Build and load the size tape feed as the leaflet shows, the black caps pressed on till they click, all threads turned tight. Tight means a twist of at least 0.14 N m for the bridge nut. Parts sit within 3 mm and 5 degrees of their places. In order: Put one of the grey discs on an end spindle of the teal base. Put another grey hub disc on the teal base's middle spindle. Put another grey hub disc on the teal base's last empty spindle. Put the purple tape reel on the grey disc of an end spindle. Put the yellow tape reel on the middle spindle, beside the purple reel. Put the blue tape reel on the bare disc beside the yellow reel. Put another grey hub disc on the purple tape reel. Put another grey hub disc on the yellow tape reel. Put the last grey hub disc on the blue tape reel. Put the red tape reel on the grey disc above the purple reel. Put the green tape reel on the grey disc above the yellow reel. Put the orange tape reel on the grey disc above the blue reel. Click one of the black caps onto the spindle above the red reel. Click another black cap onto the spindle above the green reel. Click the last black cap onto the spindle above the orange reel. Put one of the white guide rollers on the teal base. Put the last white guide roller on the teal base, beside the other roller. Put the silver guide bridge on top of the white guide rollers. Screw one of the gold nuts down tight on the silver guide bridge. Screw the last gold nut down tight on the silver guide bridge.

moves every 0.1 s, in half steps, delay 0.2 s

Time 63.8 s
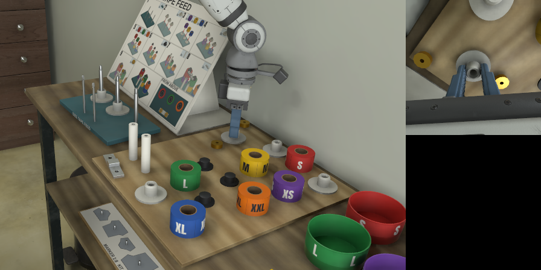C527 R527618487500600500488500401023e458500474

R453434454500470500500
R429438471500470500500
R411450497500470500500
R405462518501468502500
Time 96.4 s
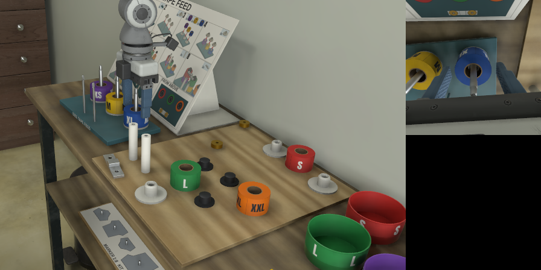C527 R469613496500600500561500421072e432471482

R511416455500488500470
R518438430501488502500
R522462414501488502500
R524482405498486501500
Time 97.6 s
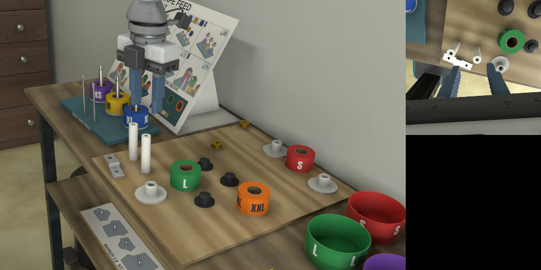C527 R480590446500600500581500442042e421460453

R517564430498488501500
R513574452499488498500
R506572471499490498500
R504554484500492500500
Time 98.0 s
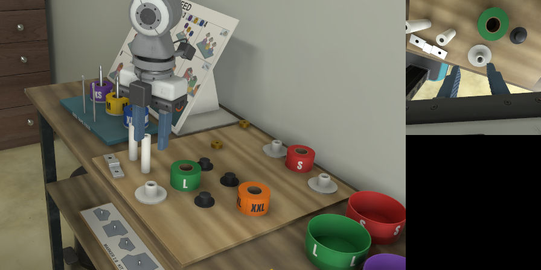C527 R484601429500600500586501449042e430466443

R502534491
hold
hold
R500500500
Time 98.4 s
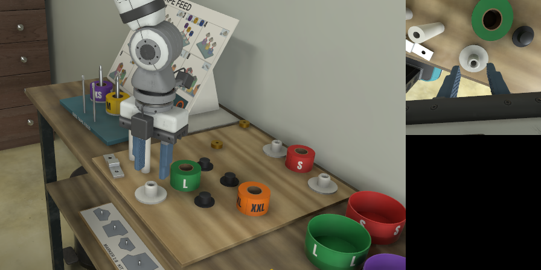C527 R485612425500600501589501454042e438474438

hold
R500502500
R500512500
R500528500
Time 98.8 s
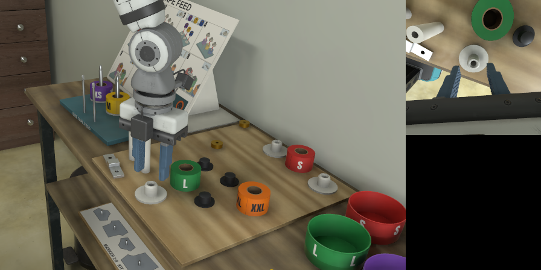C527 R485612425500600500588500453042e438474438

R502536499
R501536502498498499475
R501524502
R498512501500500500500
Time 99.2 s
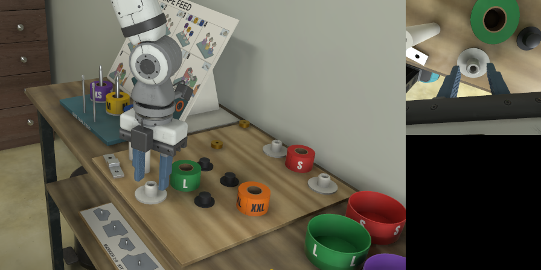C527 R485618425500600500589500453042e441478437

hold
hold
hold
hold
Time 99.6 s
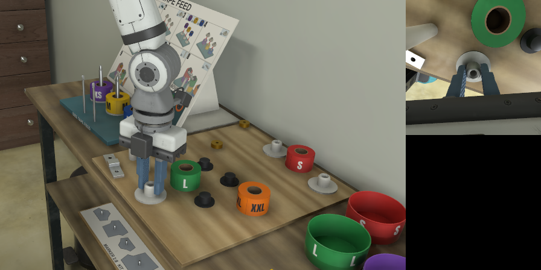C527 R485620425500600500589500454023e443480437

hold
R500482500
R500462500500502500500
R498432507500506500500
R493410517500508500500
R481410541500510500500
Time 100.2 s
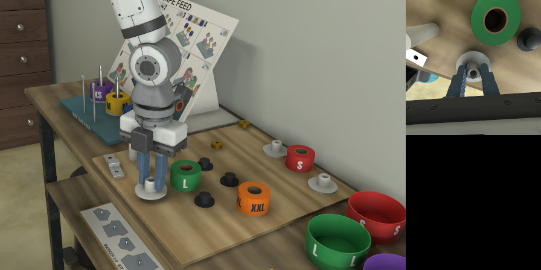C527 R485616425500600500588499453023e441477438

R472426565501512502500
R463452586501510502500
R460474596500510500500
R457488601500510500500
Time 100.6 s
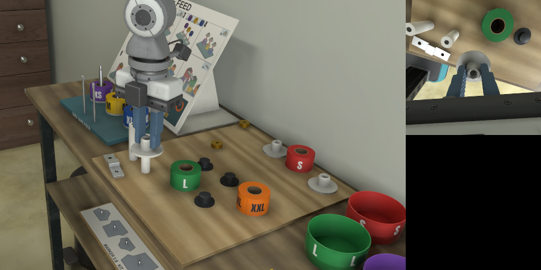C527 R482598434500600499585499447023e428465445

R456494603501510502500
R456496603502512501500
R456496603502512499500
R455496601500510500500
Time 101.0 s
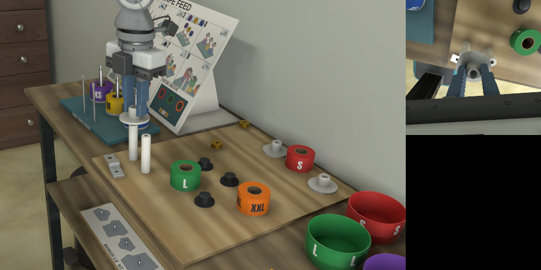C527 R473595456500600499580499441023e421459457

R458494603500510500500
R458496603502510501500
R456496603502510501500
R456496603500512500500
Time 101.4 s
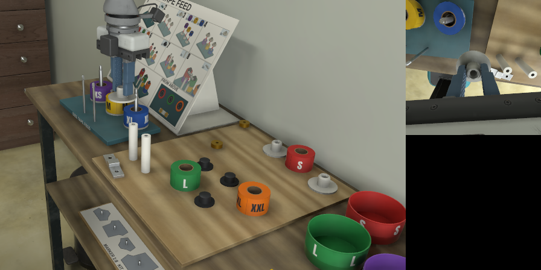C527 R464593478501600499575499434023e415457467

R458496604500512500500
R458496604502510501500
R458496603502510501500
R460496598502510499500
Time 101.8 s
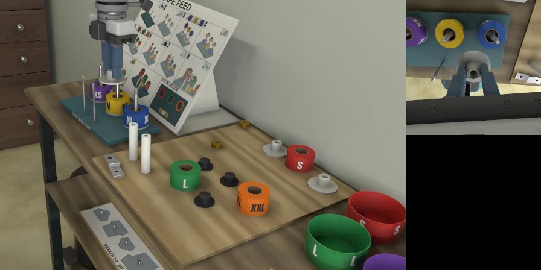C527 R454592501500600499569499428023e409456478

R464496590502510499500
R470496574501508502500
R478498559501506502500
R485500540
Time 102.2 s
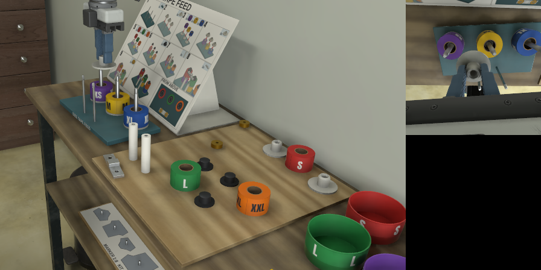C527 R445591522501600499564499423023e405457487

R490498524502502499500
R495498510
hold
hold
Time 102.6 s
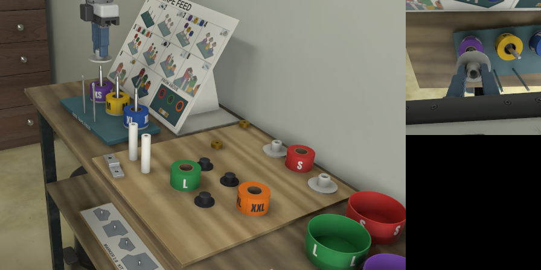C527 R442591531500600500561500421023e403458492

R502514501
R501528504
R501536504
R501538502
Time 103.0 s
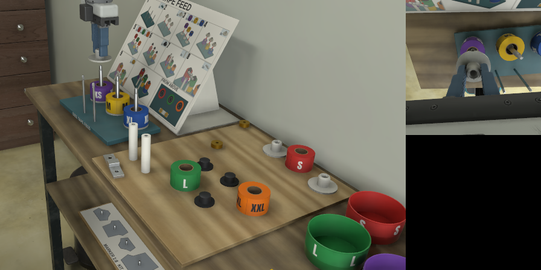C527 R442591532500600500561500421023e404459492

R500546500
R500554500
R500548500
R500534500
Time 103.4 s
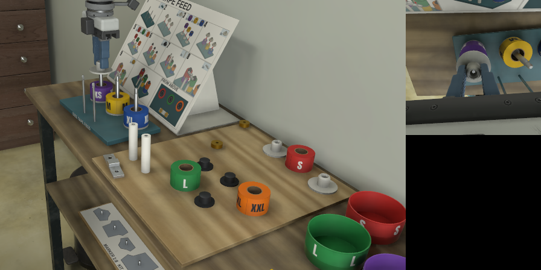C527 R442600532500600500561500421023e409463498

R500518500
hold
hold
R500500500500500500516
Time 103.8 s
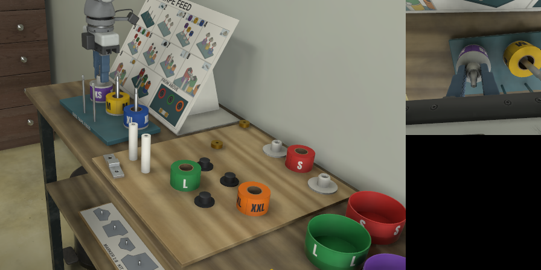C527 R442609533500600500561500421023e413468502

hold
hold
hold
hold
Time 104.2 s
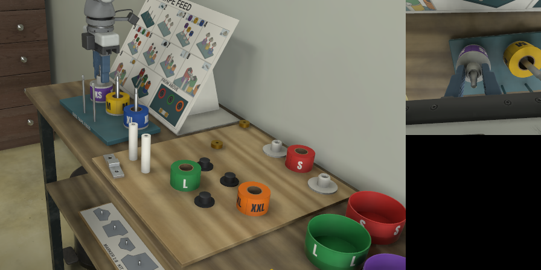C527 R442609533500600500561500421031e413468502

hold
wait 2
R499484498
R501462498
R508432493
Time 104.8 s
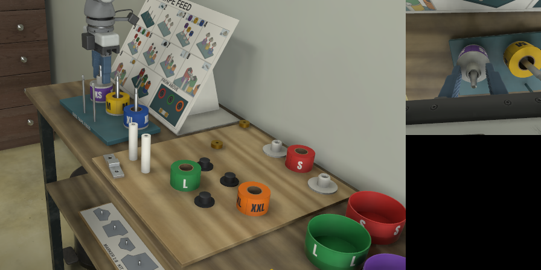C527 R442609533500600500561500421038e413468502

R523414485499500498504
R546420465501500498500
R569442450
R582468440501500498500
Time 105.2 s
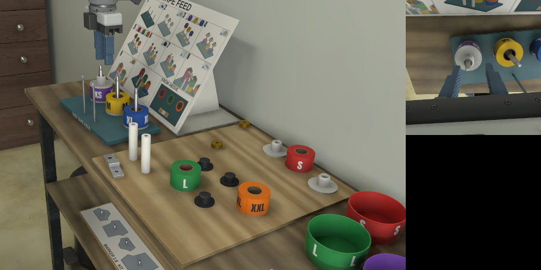C527 R445594530501600500561500421041e407460494

R587488436501500498500
R589496434501500498500
R591500433
R591502433501500498500
